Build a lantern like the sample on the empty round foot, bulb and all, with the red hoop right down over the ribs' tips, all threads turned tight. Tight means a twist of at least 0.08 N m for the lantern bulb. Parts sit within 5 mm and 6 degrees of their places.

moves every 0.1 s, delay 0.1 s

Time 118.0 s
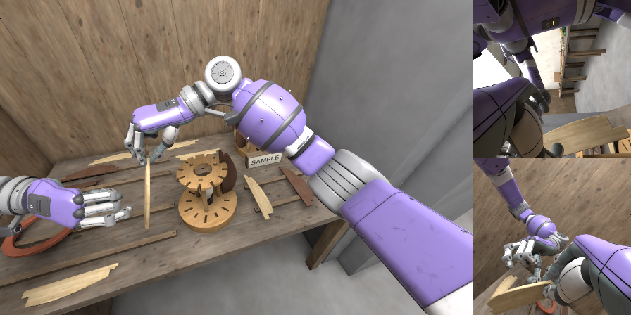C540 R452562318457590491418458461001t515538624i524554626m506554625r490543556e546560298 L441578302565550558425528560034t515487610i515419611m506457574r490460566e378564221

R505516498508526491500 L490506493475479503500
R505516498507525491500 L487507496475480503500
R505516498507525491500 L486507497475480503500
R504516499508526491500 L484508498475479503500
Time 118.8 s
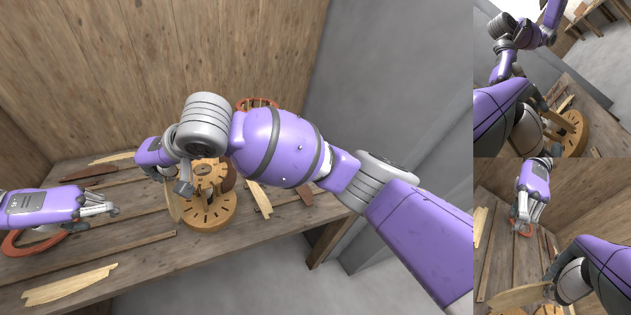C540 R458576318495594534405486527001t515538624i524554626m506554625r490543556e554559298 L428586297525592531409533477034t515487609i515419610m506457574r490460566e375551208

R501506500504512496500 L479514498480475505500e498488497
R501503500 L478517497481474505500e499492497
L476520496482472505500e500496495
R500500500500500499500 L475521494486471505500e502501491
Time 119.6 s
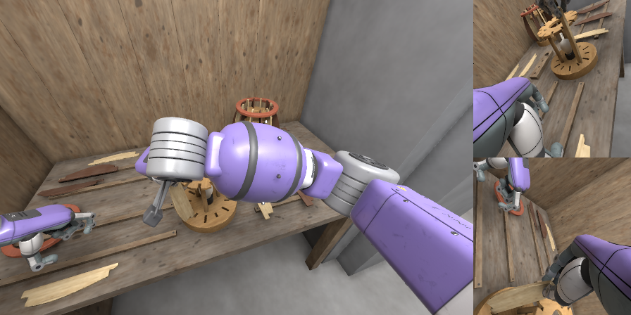C540 R459579319509592539411490544001t515538624i524554626m506554625r490543556e548559298 L406604291503600493460495408034t515487609i515419610m506457574r490460566e376548201

L473534485502468503500
L475532484504470503500
L477530484505472503500
L483524488505479502500
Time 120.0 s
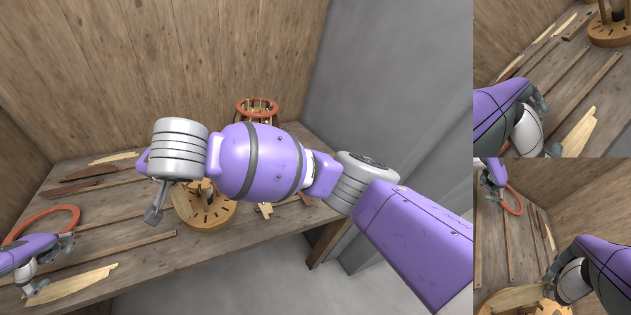C540 R459579319509592539411490544001t515538624i524554626m506554625r490543556e548559298 L394618285502600495507495400034t515487609i515419610m506457574r490460566e381556191

L489517492504486502500
L494509496502492501500
hold
hold
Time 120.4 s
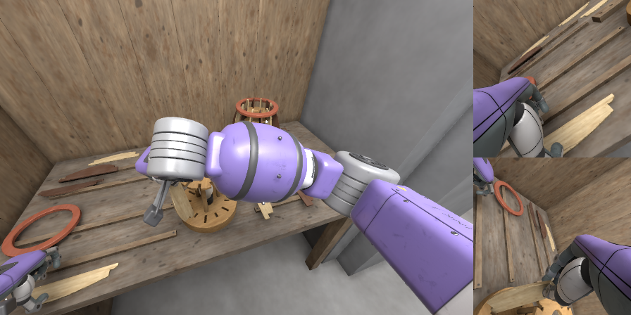C540 R459579319509592539411490544001t515538624i524554626m506554625r490543556e548559298 L389626281500600501530501405034t515487609i515419610m506457574r490460566e388564184

hold
R502504503502501499500 L500510500
R503508506504502499500 L500521500499500500500
R502509505 L500523501e500507507
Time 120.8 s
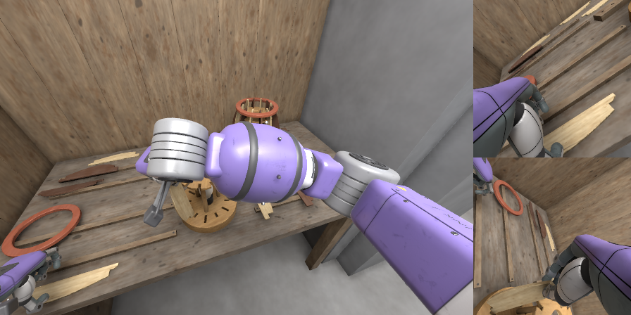C540 R460580319509591540411490544001t515538624i524554626m506554625r490543556e548559298 L389628281500600501531501405034t515487609i515419610m506457574r490460566e388565184

R501507502 L500520501
R500504501 L500512500
R500501500
hold
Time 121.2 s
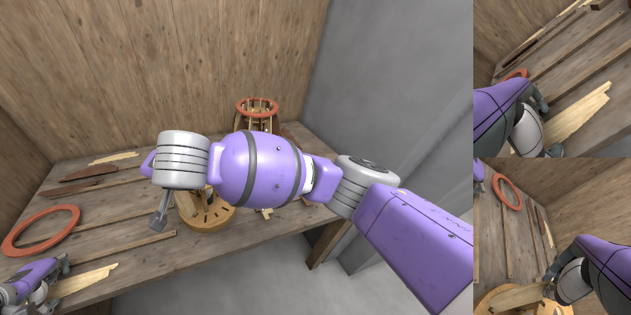C540 R460583321510590542411489545001t515538624i524554626m506554625r490543556e549561298 L389636281500600500531500405034t515487609i515419610m506457574r490460566e388568186

hold
L500505500
R501501499 L500510500
R501503499 L499511500
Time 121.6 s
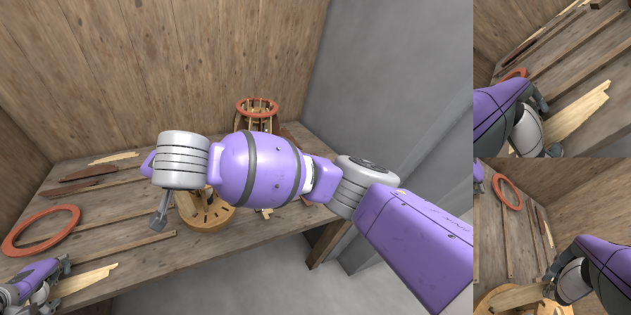C540 R460583321510590542411489545001t515538624i524554626m506554625r490543556e549561298 L389638281500600500531500405034t515487609i515419610m506457574r490460566e389568186

R501504500 L499511500t501496497i501503497
R500505500 L500508501t501494497i501505497
R500505500 L500505501i501504498
Lt501495499i501505500
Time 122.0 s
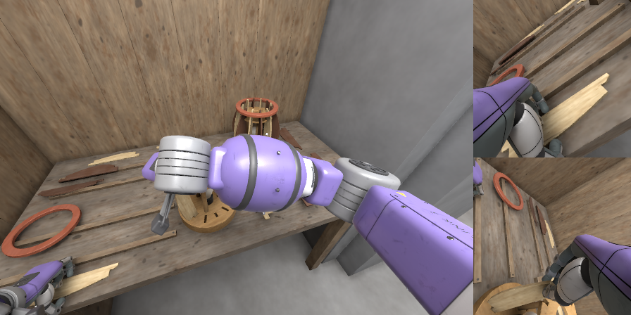C540 R461585320510590542411489545001t515538624i524554626m506554625r490543556e550562297 L389641282500600500531500405028t516483607i516424607m506457574r490460566e390571187

L499501501t501495500i501505501
Lt500499500i500501500
Lt499497499i500502499m500500498r500500499
Lm500500497r500500497
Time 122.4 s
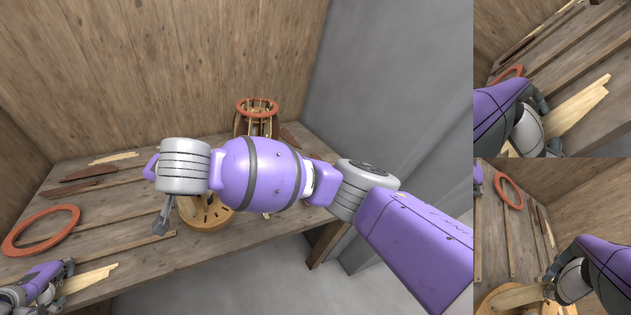C540 R461585321510590542411489545001t515538624i524554626m506554625r490543556e550562297 L388641282500600500531500405025t517481607i517426608m506457574r490460566e389571187

Lt500496499i500504499m500500497
L500498500t501496499m500500497r500500497
L500494500t501495499i501505499m500500497r500500497
L500492501t501494499i501506499m500500497
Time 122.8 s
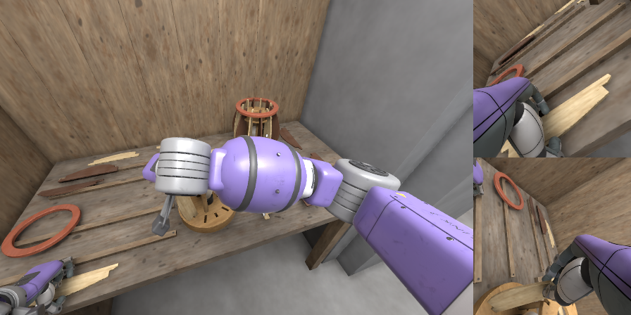C540 R461585320510590542411489545001t515538624i524554626m506554625r490543556e550562297 L388641282500600500531500405024t516481606i516426607m506456570r490460562e390571187

R500500500 L500492500t500494499i501507498m500500497r500499497
L500495500
Lt500493498m500500497r500499497
hold
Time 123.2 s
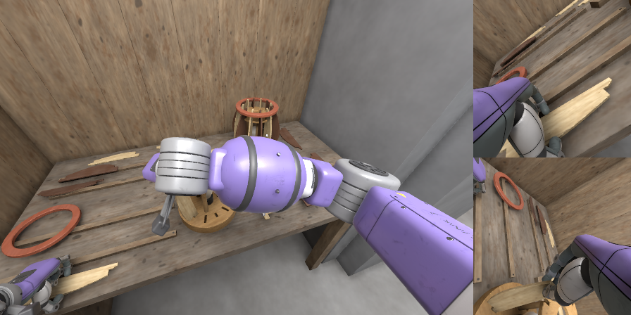C540 R461585321510590542411489545001t515538624i524554626m506554625r490543556e550562297 L388638282500600500531500405024t517481607i516426608m506456567r490459559e389569187

Lm500500497r500499498
R500500501 L500498500
R503501506497500501500 L500488500
R505501511493500502500e510497501 L501478501500500499500m500499499r500499499
R507502512492500503500 L505468506500498493500
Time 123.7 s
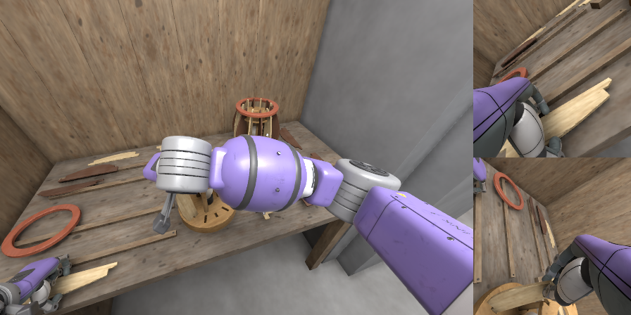C540 R461585322510591540411489545001t515538624i524554626m506554625r490543556e551562297 L388636282500600500531500405024t517481607i516426608m506456564r490458557e388568186

R506502511494500503500 L510462511501495485500
R504505508496500503500 L515460515503493478500
R502506504t502511497i499495498m499494497 L517461517504492474500
Rt501504499i500498499m500498499 L518463518505493473500
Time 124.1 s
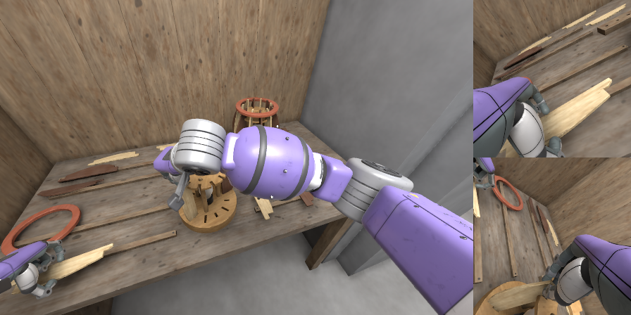C540 R463587326505595532412490546001t515538624i524554626m506554625r490543556e555562297 L393620286520598503537495407025t517481607i516426608m506455563r490457556e385563187

Rt500499500i500501500m500501500 L518464518506495473500
Ri500501500 L518464519507497472500
Rt500498500i500502500m500502500 L517465518507499472500
R500499500t500498500i500503500m500502500 L517467517508501473500e500508509
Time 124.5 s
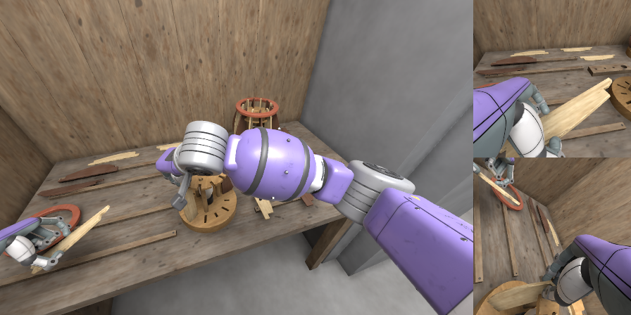C540 R463588326505595532412489546005t515536625i524555626m506555625r490543556e555563297 L403604295557581513540487409025t517481607i516426608m506455563r490457556e384564191

R499496499t500495500i500507500m500506500r500499501 L517470516508501475500e501510509
R499487498r500499505 L513477512507501480500e502510508
R498479496t500499500i499502500m500502500r500499505 L509484508505501486500e503510506
R496472494501499501500t500497500i499503500m500504500r500499505 L505492504503501493500
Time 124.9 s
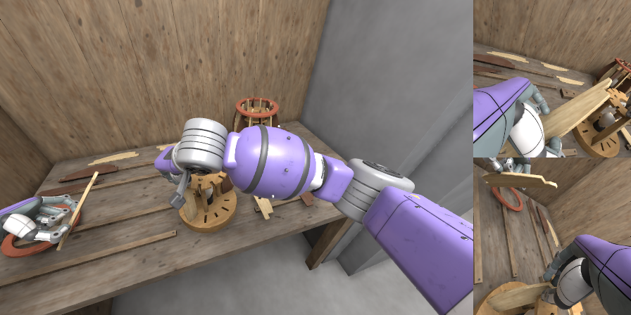C540 R463586326505595531412490546012t515533625i524560625m506559625r490542557e555561297 L410591301580557519534484407025t517481607i516426608m506455563r490457556e384568195

R493468491502497504500r500499505
R487464486505493510500r500499504
R481462481509489515500r500499503
R477461478512485518500
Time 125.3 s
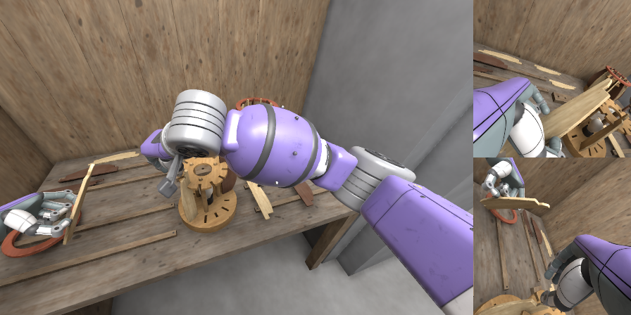C540 R459571322496594535411481541020t515529625i523564625m506564625r490541564e553557299 L412588303585548520532484406025t517481607i516426608m506455563r490457556e385570196

R474465478513482520500e504507497
R470476479513480519500
R466489481513478517500
R463504483511480513500
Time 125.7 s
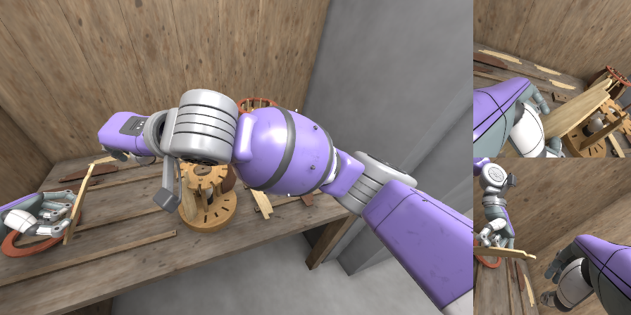C540 R448557314465582546412454516020t515529625i523564626m506564625r490540566e554560298 L412588303585548521532484406025t517481607i516426608m506455563r490457556e385570196

R462514485509484510500
R470515489506489506500
R480511492504493504500
R491506496501496502500
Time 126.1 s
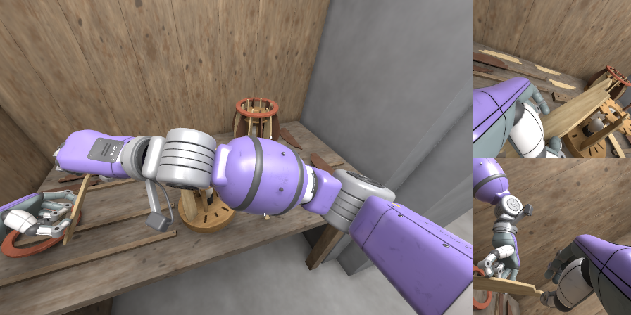C540 R431559306439566544422439483020t515529625i523564626m506564625r490540566e549567295 L412588303585548521532484406025t517481607i516426608m506455563r490457556e385570195

R497503499
hold
hold
R496505503500501501500
